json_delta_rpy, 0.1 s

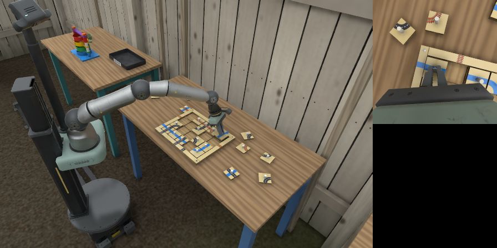R 783 -171 829, 24 -24 -94, -73 -69 -1, 10. Base. Camera 285 -1169 1809, 22 74 -64, 96 -28 0

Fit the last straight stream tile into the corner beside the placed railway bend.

{"arm": {"position": {"x": 0.3, "y": -0.6, "z": -3.2}, "grip": 0.00}}
